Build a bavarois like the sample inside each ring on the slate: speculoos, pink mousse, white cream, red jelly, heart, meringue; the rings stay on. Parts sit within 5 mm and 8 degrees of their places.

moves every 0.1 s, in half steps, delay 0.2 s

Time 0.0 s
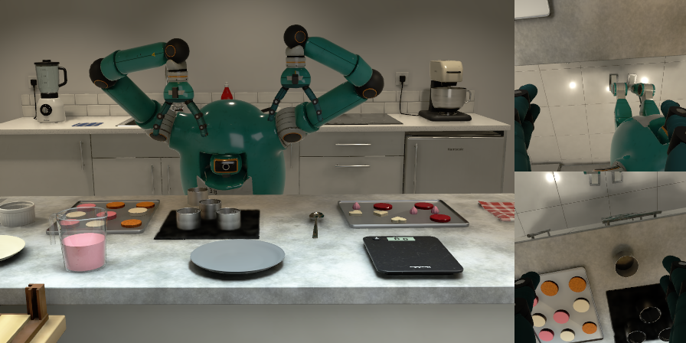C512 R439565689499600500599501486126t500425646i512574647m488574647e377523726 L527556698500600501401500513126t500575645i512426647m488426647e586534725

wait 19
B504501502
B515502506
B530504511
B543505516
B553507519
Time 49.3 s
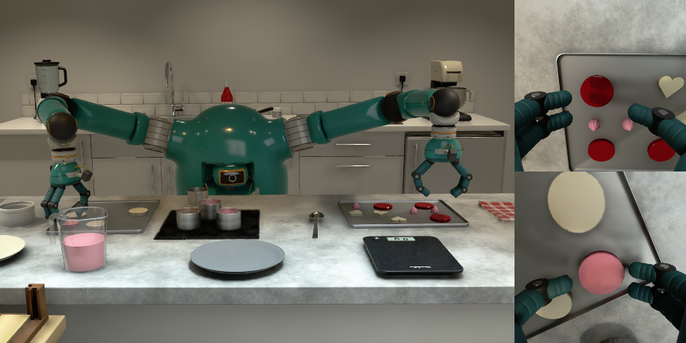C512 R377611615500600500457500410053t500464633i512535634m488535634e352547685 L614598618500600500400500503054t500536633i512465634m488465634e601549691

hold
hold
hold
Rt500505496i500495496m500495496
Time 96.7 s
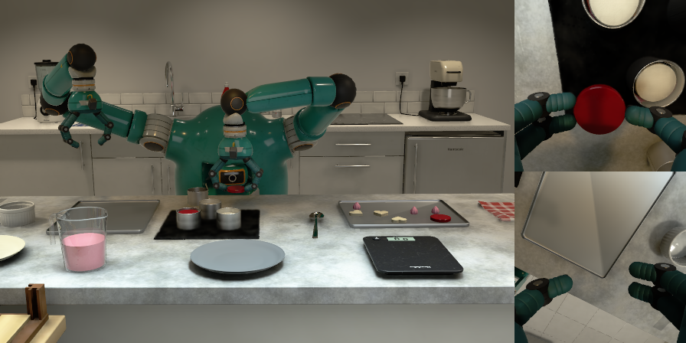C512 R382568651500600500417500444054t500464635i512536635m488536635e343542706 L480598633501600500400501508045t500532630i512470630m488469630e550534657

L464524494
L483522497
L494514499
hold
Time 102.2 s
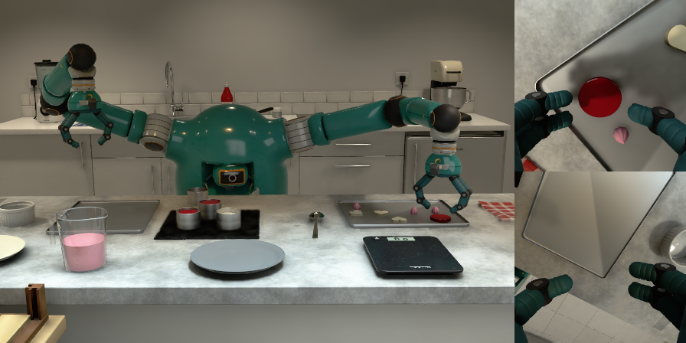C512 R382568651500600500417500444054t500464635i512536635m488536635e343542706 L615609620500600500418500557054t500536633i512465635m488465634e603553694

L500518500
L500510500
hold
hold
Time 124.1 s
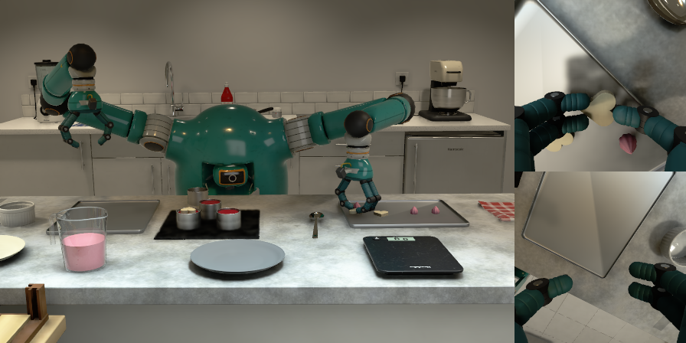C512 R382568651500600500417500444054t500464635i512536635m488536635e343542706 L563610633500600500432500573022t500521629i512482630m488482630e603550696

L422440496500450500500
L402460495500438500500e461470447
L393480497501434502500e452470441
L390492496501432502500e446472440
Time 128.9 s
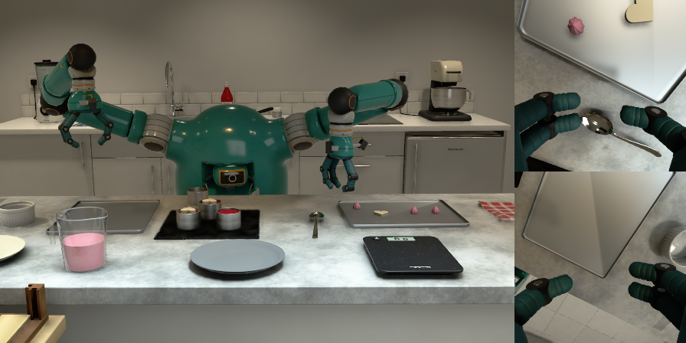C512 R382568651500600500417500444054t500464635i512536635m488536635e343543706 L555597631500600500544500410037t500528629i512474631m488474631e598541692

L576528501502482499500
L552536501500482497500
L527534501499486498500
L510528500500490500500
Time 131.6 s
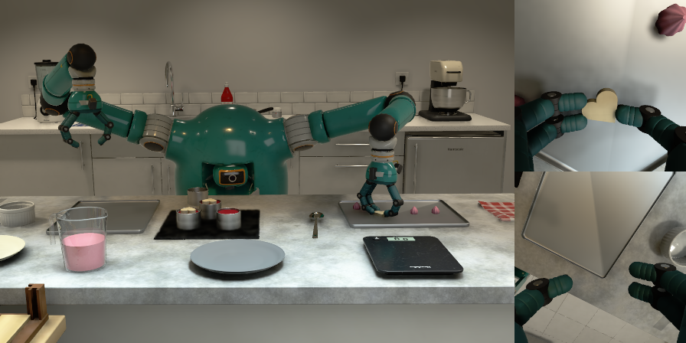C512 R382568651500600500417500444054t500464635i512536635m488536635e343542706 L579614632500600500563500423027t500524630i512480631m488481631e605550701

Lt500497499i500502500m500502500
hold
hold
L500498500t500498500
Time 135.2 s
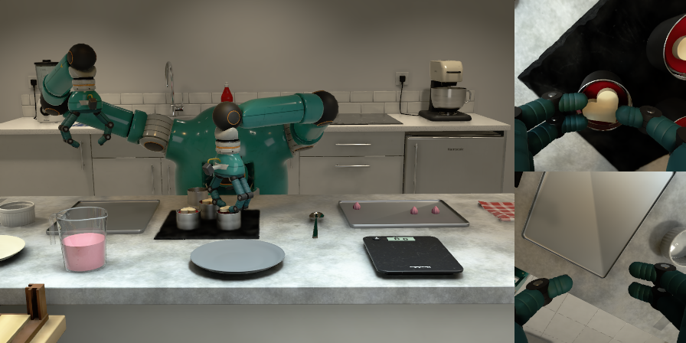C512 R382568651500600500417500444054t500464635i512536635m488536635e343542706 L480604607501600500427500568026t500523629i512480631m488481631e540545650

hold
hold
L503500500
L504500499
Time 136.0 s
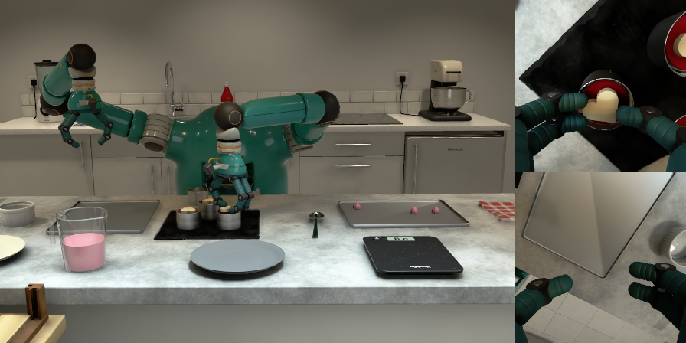C512 R382568651500600500417500444054t500464635i512536635m488536635e343542706 L480603607500600500427500568026t500523629i512480631m488481631e541545650

L500502500t500499500i500501500
Lt500499500i500501500m500501500
Lt500502500i500498500m500498500
L500498500t500503500i500497500m500497500
L500496500t500505500i500495500m500495500
L500492500t500502500m500495500
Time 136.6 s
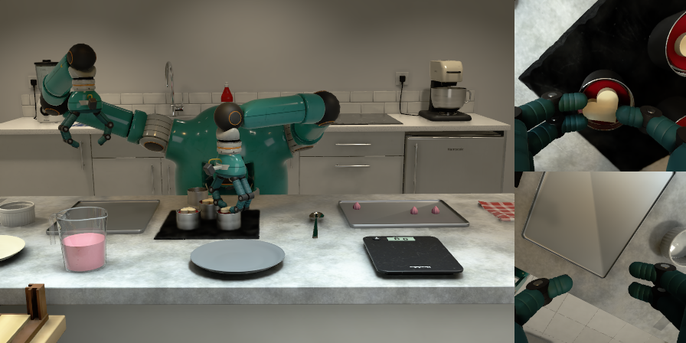C512 R382568651500600500417500444054t500464635i512536635m488536635e343542706 L480604607500600500427500568028t500524630i512479631m488480631e541545650

L508484504
L521474510
L546474521
L570478534e570478524
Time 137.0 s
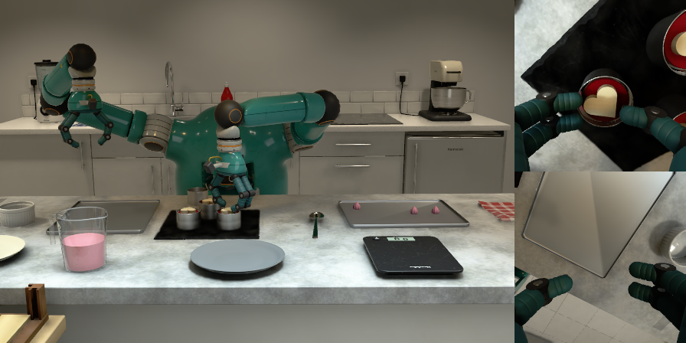C512 R381568651500600500417500444054t500464635i512536635m488536635e343542706 L481602607500600500427500568035t500527630i512475631m488475631e542544651

L586486543e590482535
L592494545e593490540
L595500546
L592498545
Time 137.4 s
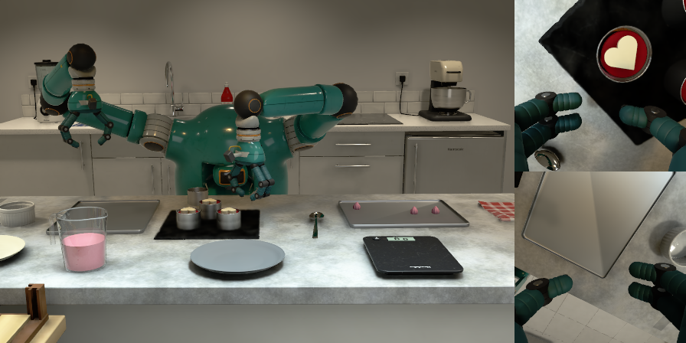C512 R382568651500600500417500444054t500464635i512536635m488536635e343542706 L495597613500600499427501568035t500527630i512475631m488475631e557540656

L592500545
L594500544502502499500
L594500544e573506563
L592500545e570508568
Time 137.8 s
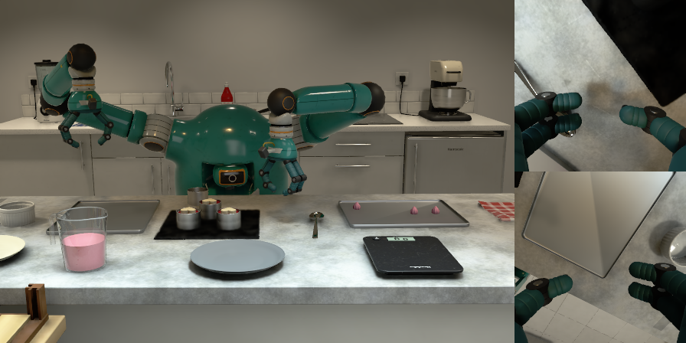C512 R382568651500600500417500444054t500464635i512536635m488536635e343543706 L515597623500600499427500568035t500527630i512475631m488475631e577541667

L592500545e566512574
L592500545e560516575
L591500544e555518579
L593502542
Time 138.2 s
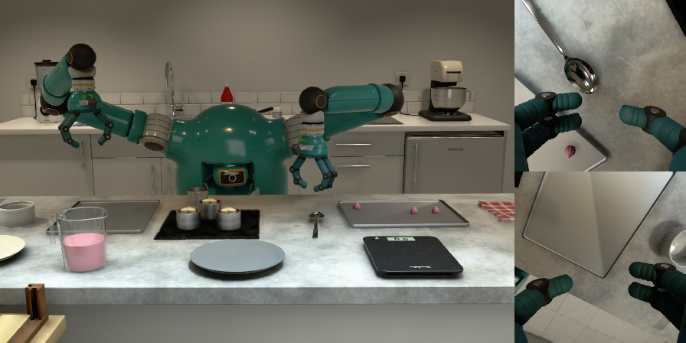C512 R382568651500600500417500444054t500464635i512536635m488536635e343542706 L536597633500600499428500569035t500527630i512475631m488475631e593543682

L590510542
L581518539
L561530531
L538538520
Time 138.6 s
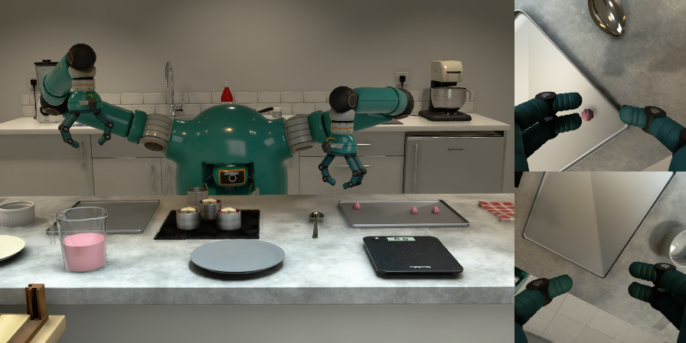C512 R382568651500600500417500444054t500464635i512536635m488536635e343542706 L556598643500600499428500569035t500527630i512475631m488475631e604548700

L518536509
L506526501
L502514499
hold
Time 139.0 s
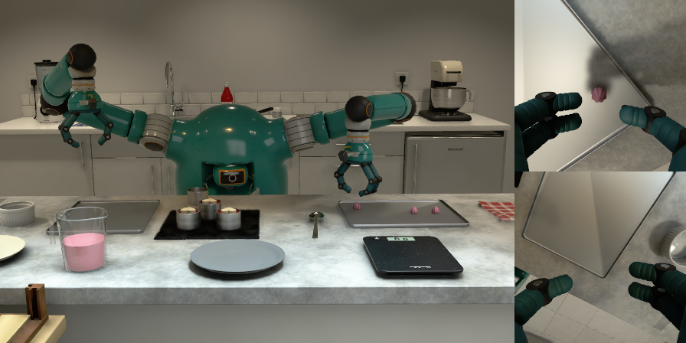C512 R382568651500600500417500444054t500464635i512536635m488536635e343542706 L566606648500600500428500569035t500527630i512475631m488475631e608551709

hold
hold
L498510501t500497499i500501499m500501499
L500522503t500496499i500502499m500502499
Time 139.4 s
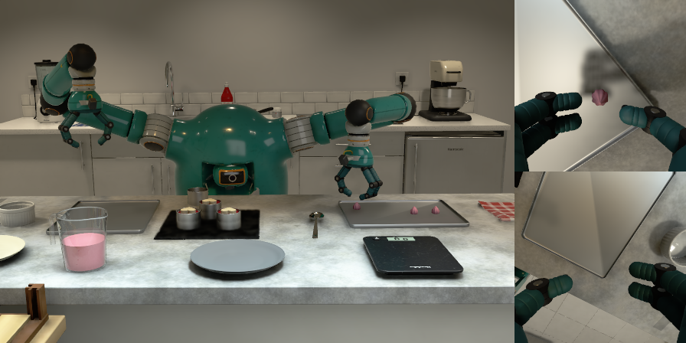C512 R382568651500600500417500444054t500464635i512536635m488536635e343542706 L566607648500600500428500569035t500527630i512475631m488475631e608552709

L500528503t500498500i500501500m500501500
L498526501t500498500i500502500m500501500
L500520500m500501500
L500514500
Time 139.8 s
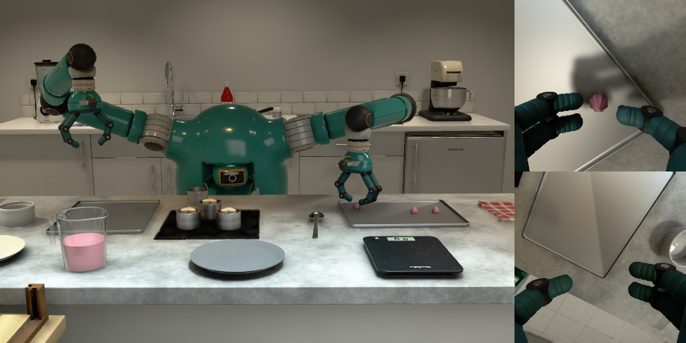C512 R382568651500600500417500444054t500464635i512536635m488536635e343542706 L566612648500600500428500569031t500524629i512476631m488476630e608552709

L500508500m500501500
Lt500501500
Lt500499500i500502500m500502500
Lm500502500
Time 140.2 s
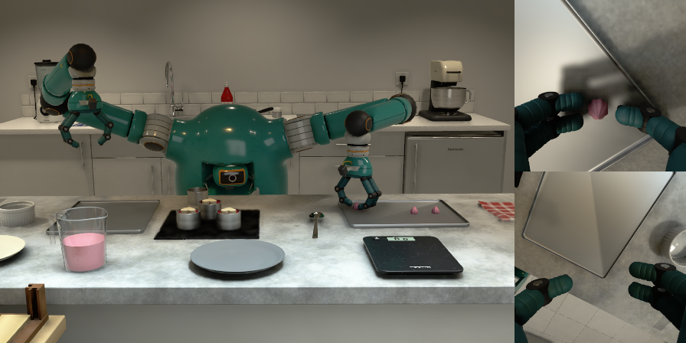C512 R382568651500600500417500444054t500464635i512536635m488536635e343542706 L566614648500600500428500569029t500523629i512477630m488477630e608552709

Li500501500m500501500
Lt500496500i500505500m500505500
hold
Lt500496500i500505500m500505500
Lt500497500i500505500m500505500
Lt500497500i500505500m500505500
Lt500497500i500505500m500505500
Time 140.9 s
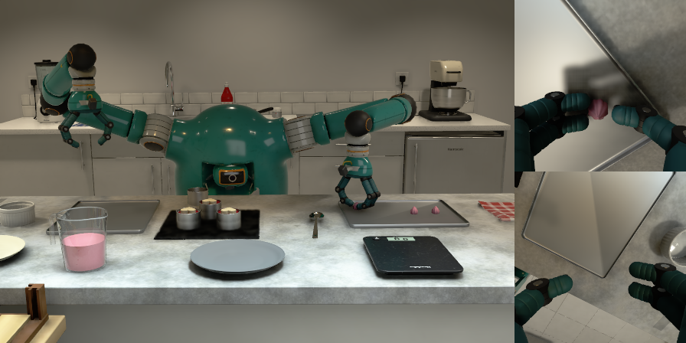C512 R382568651500600500417500444054t500464635i512536635m488536635e343542706 L566614648500600500428500569019t500519629i512483630m488482630e608552709

Lt500497500i500505500m500505500
Lt500496500i500505500m500505500
Lt500500499i500501499m500500499
Lm500500499
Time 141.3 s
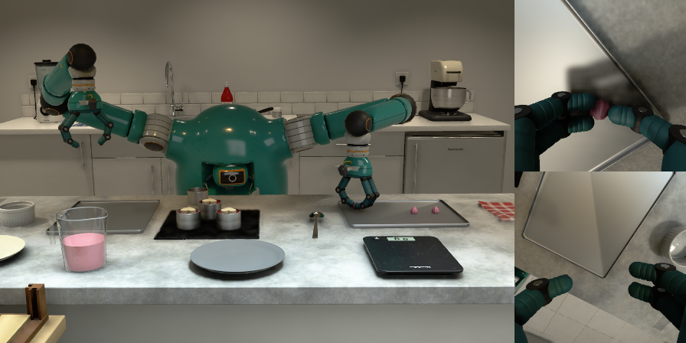C512 R382568651500600500417500444054t500464635i512536635m488536635e343542706 L566614648500600500428500569011t500516630i512488631m488488631e608552709

hold
L500498500t500498499i500502499m500502499
L497482500m500502500
L493462497t500498500
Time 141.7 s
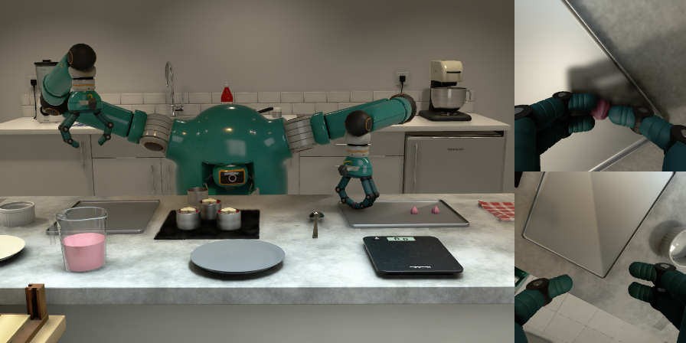C512 R382568651500600500417500444054t500464635i512536635m488536635e343542706 L566614648500600500428500569011t500517629i512489630m488488630e608552709

L476444490
L454434483
L430442476500498500500m500502499
L413460470e462468424
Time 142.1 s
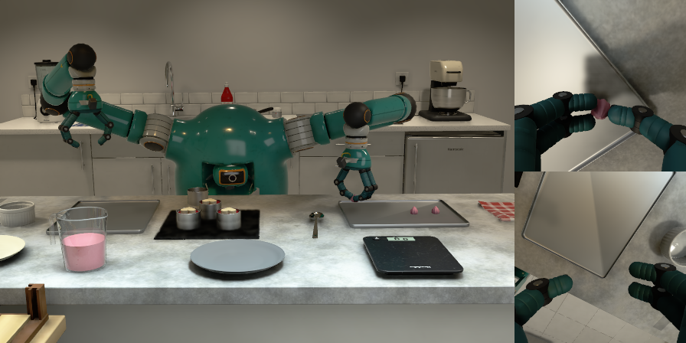C512 R382568651500600500417500444054t500464635i512536635m488536635e343542706 L563606647500600500428500569011t500516629i512489630m488488631e607551707

L403478465500498500500
L400490465500496500500
L398500466
L400502465501498502500e437480424
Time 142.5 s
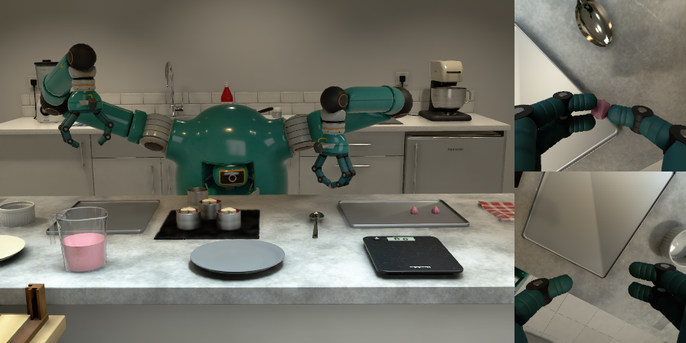C512 R382568651500600500417500444054t500464635i512536635m488536635e343542706 L545597641500600500427500568010t500516629i512489630m488488631e600545692

L400500465501496502500e431480429
L400500465e423482432
L400500465498498501500
L400500465498498501500
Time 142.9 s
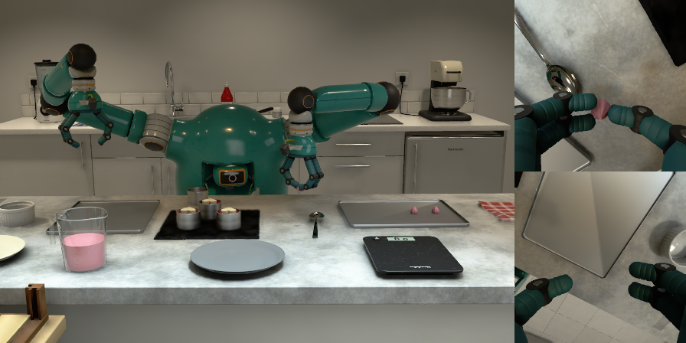C512 R382568651500600500417500444054t500464635i512536635m488536635e343542706 L523597633500600501425500566010t500516629i512489630m488488631e585541674

L400500465498496501500
L400500465
L399500463500498500500e404496460
L399500463500498500500e396496466
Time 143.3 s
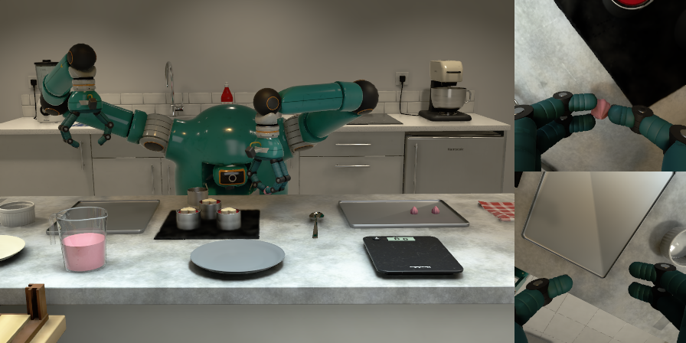C512 R382568651500600500417500444054t500464635i512536635m488536635e343542706 L501597626500600500424500564010t500516629i512489630m488488631e567539661

L400500465498496501500
L401502467
L403502465498498501500
L408506466
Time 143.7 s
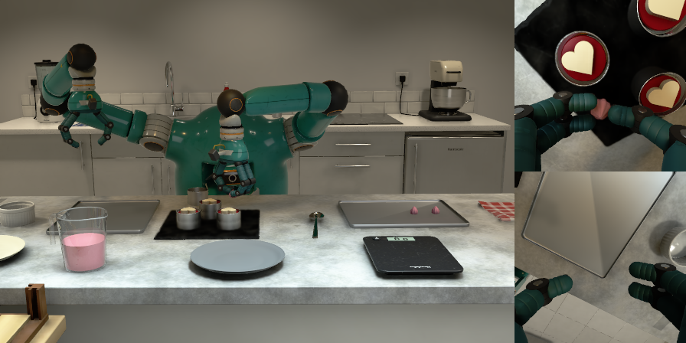C512 R381568651500600500417500444054t500464635i512536635m488536635e343542706 L479597618500600501422500563010t500516629i512489630m488488631e545539653

L422510472498496501500
L441514478
L463518485
L480520492498498501500
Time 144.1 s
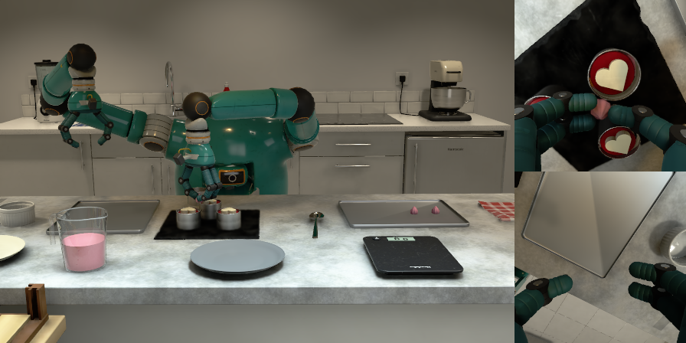C512 R381568651500600500417500444054t500464635i512536635m488536635e343542706 L459598611500600501421500561010t500516629i512489630m488488631e522544651

L493512497
hold
hold
L500500497i500501500m500502498
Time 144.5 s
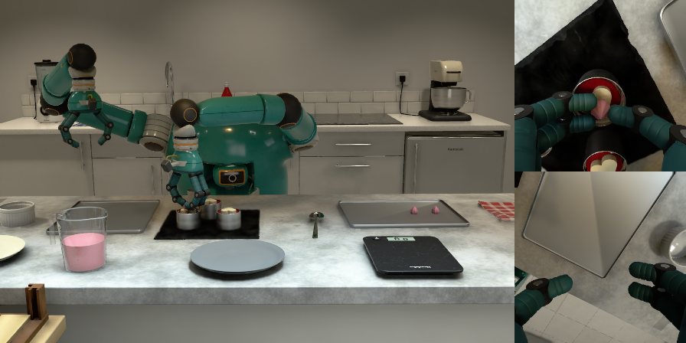C512 R382568651500600500417500444054t500464635i512536635m488536635e343542706 L454602609500600500420500560010t500516629i512489630m488488631e516547651

L502500496
L500502497
hold
hold
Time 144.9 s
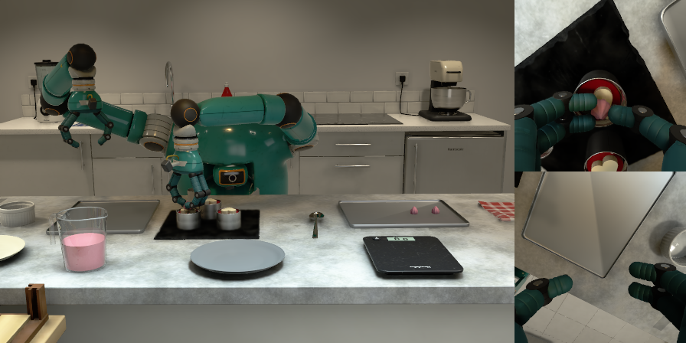C512 R382568651500600500417500444054t500464635i512536635m488536635e343542706 L454602609500600500420500560010t500516629i512489631m488488631e516547651

hold
L503502500t500499500m500501500
Lt500500501i500501500m500500501
Lt500502500i500498500m500498500
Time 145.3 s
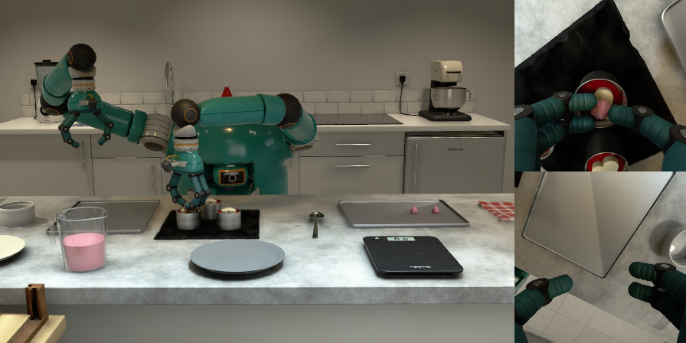C512 R382568651500600500417500444054t500464635i512536635m488536635e343542706 L454602609500600500420500560010t500516629i512489631m488488630e516547651

L501500502t500503500i500497500m500497500
L501498502t500505500i500495500m500496500
L500492500t500506500i500491500m500493500
L503480500t500504500m500494500
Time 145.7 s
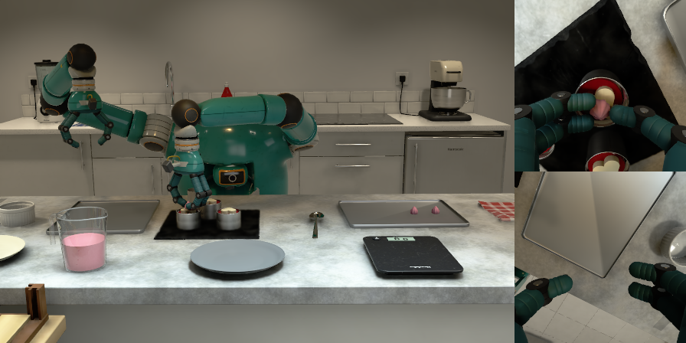C512 R382568651500600500417500444054t500464635i512536635m488536635e343542706 L454602609500600500420500560014t500518630i512487631m488486630e516547651

L514466502m500495500
L545460508
L572462513t500499500e577464505
L592474516t500499500
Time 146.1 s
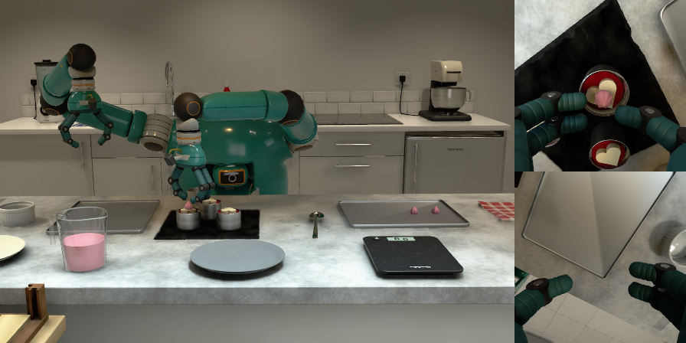C512 R381568651500600500417500444054t500464635i512536635m488536635e343542706 L457597609500600500420500560026t500523630i512479631m488480631e517545651

L601488520502500499500
L606498519
L605500517
L606500519
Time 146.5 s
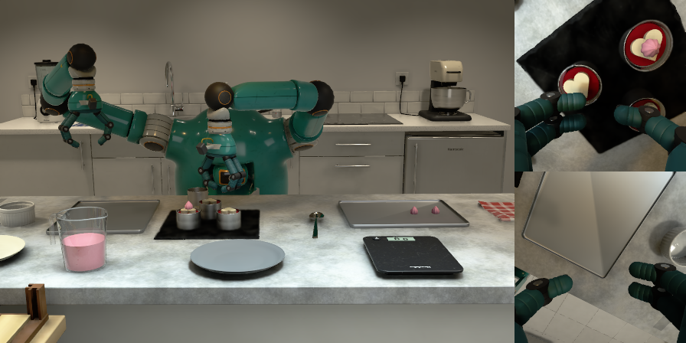C512 R382568651500600500417500444054t500464635i512536635m488536635e343542706 L477592613500600500420500560026t500522630i512479631m488479631e538539653

L604500520e594496534
L603500518e588498539
L605498517e584500544
L606500519
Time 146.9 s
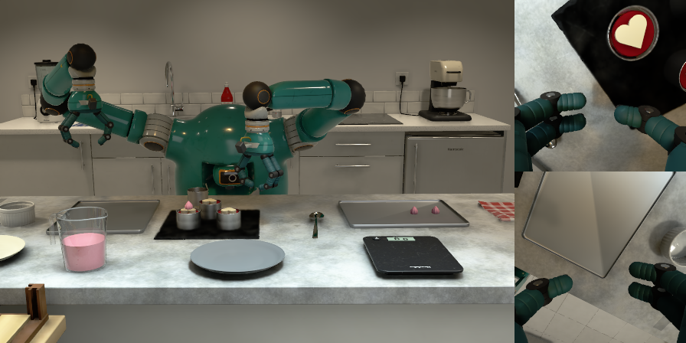C512 R382568651500600500417500444054t500464635i512536635m488536635e343542706 L500592617500600500420500560026t500522630i512479631m488479631e560538658

L606498519
L605500517
L605500517
L603502518499502498500
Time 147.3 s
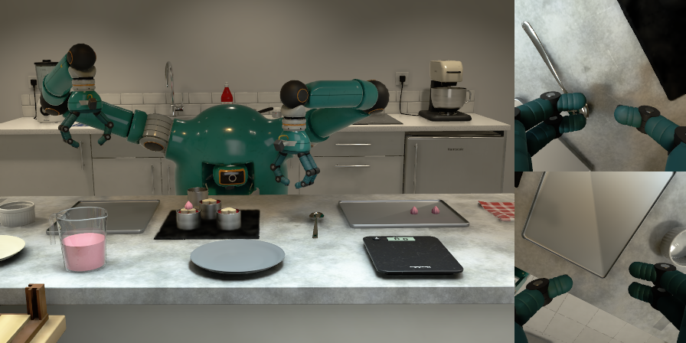C512 R382568651500600500417500444054t500464635i512536635m488536635e343542706 L523592621500600500420500560026t500522630i512479631m488479631e578540668

L604500520e555508562
L606498519
L605498517
L605502517
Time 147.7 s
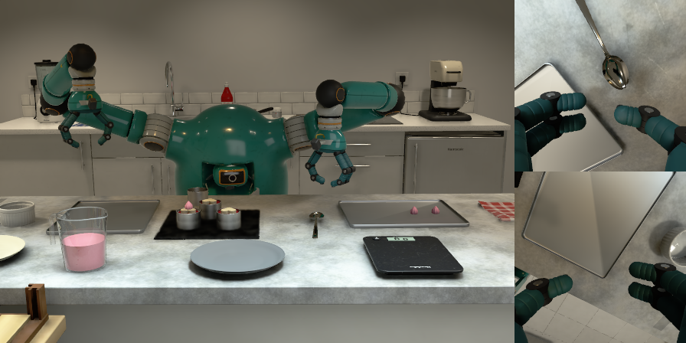C512 R382568651500600500417500444054t500464635i512536635m488536635e343542706 L549592626500600499421500561026t500522630i512479631m488479631e595543684

L605500517
L605500517
L603500518
L605502517
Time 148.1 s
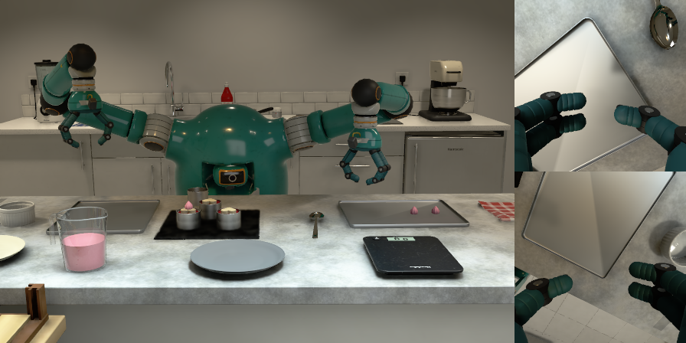C512 R382568651500600500417500444054t500464635i512536635m488536635e343542706 L570592629500600500421500561026t500522630i512479631m488479631e601547694

L605506517
L596520516
L585534514
L553550509
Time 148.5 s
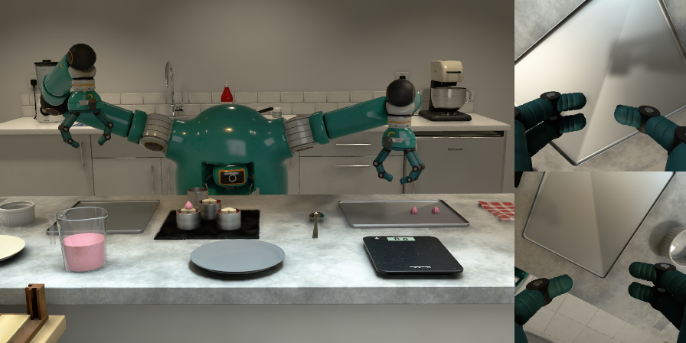C512 R382568651500600500417500444054t500464635i512536635m488536635e343542706 L595594633499600500421500561026t500522630i512479631m488479631e607551706

L519556503
L503548500
L500530500
L500516500500502500500
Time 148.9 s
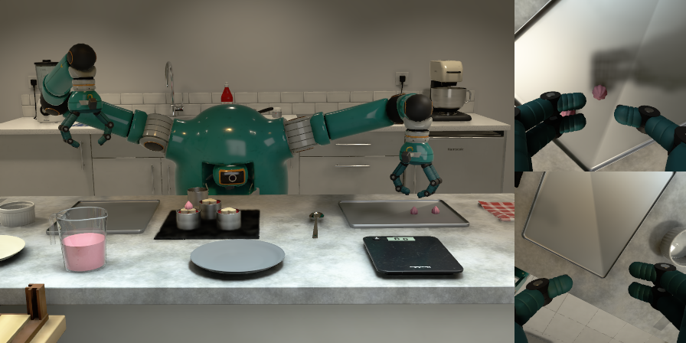C512 R382568651500600500417500444054t500464635i512536635m488536635e343542706 L602604635500600500421500561026t500522630i512479631m488479631e608552709

hold
hold
hold
L498510501
L500522503
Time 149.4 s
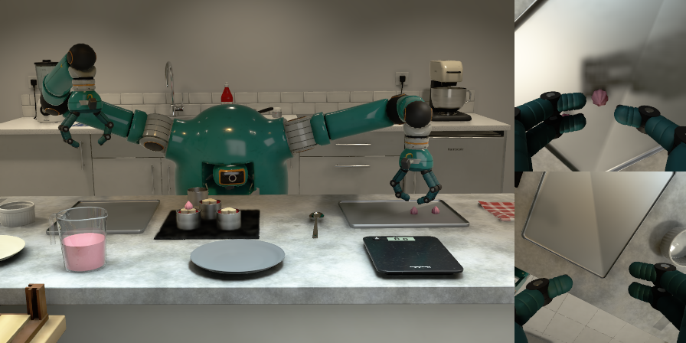C512 R382568651500600500417500444054t500464635i512536635m488536635e343542706 L602607635500600500421500562026t500522630i512479631m488479631e608553709

L500528503
L498526501
L500520500
L500514500
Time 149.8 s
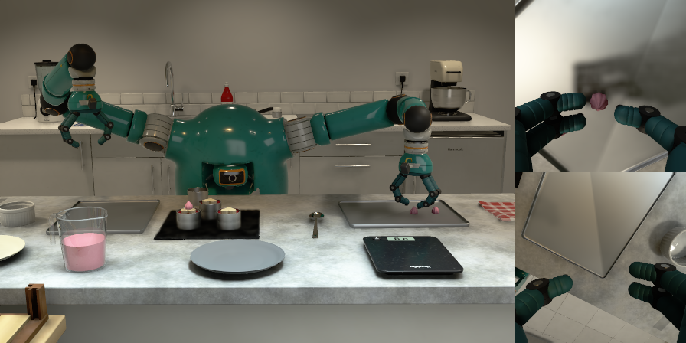C512 R382568651500600500417500444054t500464635i512536635m488536635e343542706 L602611635500600500421500562026t500522630i512479631m488479631e608553709

L500508500
hold
hold
hold
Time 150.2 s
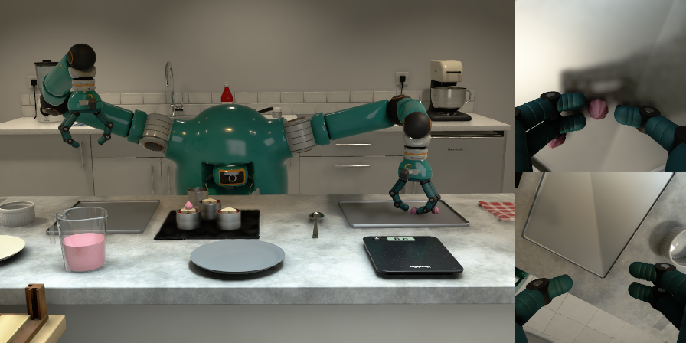C512 R382568651500600500417500444054t500464635i512536635m488536635e343542706 L602614635500600500421500562026t500522630i512479631m488479631e609553709

Lt500495500i500505500m500505500
hold
Li500505500m500505500
Lt500497500i500506500m500505500
Li500505500m500505500
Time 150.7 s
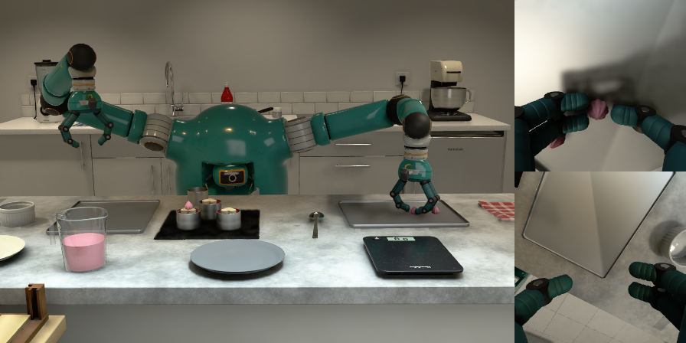C512 R382568651500600500417500444054t500464635i512536635m488536635e343542706 L602614635500600500421500562018t500518630i512483631m488483631e609553710

Lt500497500i500505500m500505500
Lt500497500i500506500m500505500
Lt500501500i500501500m500501500
Lt500499499i500501499m500502499
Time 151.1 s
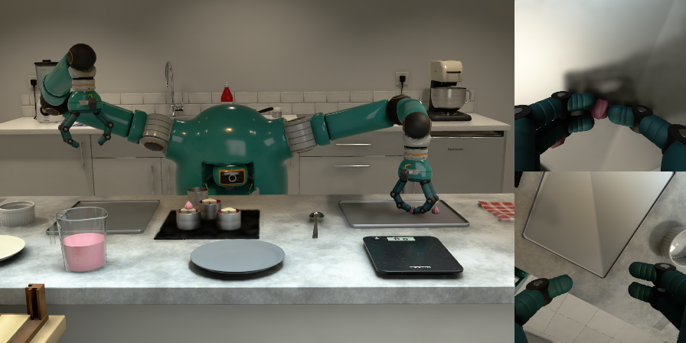C512 R382568651500600500417500444054t500464635i512536635m488536635e343542706 L602614635500600500421500562011t500516630i512488631m488487631e609553710

Lt500499498
Lt500497498i500501499m500503498
Lt500497499
L500490500
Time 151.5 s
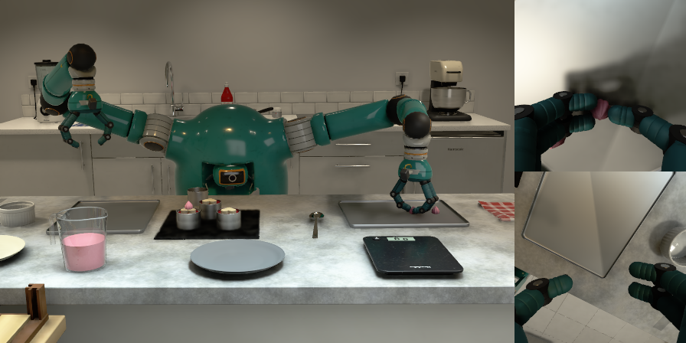C512 R382568651500600500417500444054t500464635i512536635m488536635e343542706 L602614635500600500421500562010t500516629i512489631m488488631e609553710

L500472500
L493448500
L480426499
L457422498502502499500
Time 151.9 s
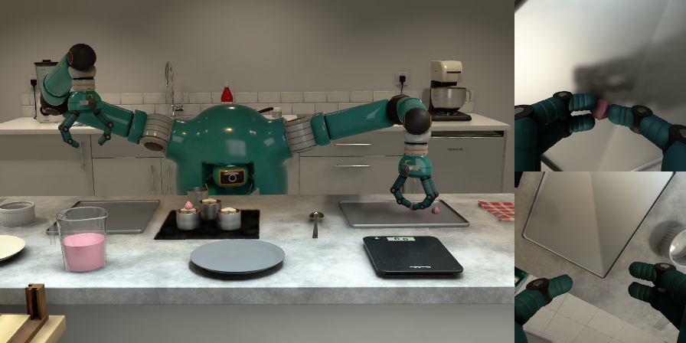C512 R382568651500600500417500444054t500464635i512536635m488536635e343542706 L601608635500600500421500562010t500516630i512489631m488488631e608553710

L430432498502506499500
L409452495500506500500
L397474496500504500500e485482469
L393490497500504500500e482478464
